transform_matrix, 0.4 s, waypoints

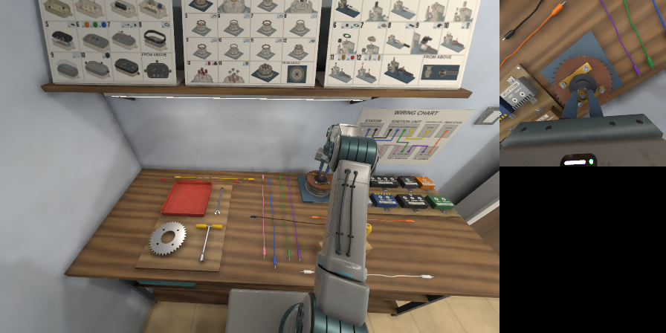R 692 -195 137, 0 -1 -100, 52 85 0, 18. Base. Head 2 41. Camera 8 153 760, 75 3 -66, 4 -100 0
matrix: -0.854 0.520 0.002 0.692 0.520 0.854 -0.005 -0.195 -0.005 -0.004 -1.000 0.137; gripper: 0.018
base: 0.000 0.000 0.000
head: 0.040 0.719

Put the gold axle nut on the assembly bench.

matrix: -0.937 -0.349 -0.006 0.691 -0.349 0.937 -0.007 -0.195 0.008 -0.005 -1.000 0.137; gripper: 0.000
